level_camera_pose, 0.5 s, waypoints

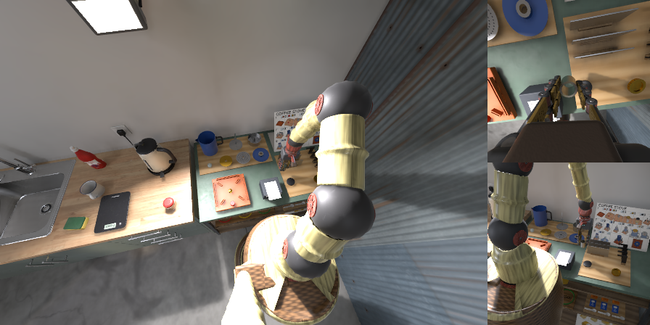R 257 902 493, 1 100 0, 99 -1 10, 34. Base. Camera 1896, 0 87 50, 100 0 0
R564726373501600500599499510034 B500500500

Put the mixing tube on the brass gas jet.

R518725357500600500599500510000
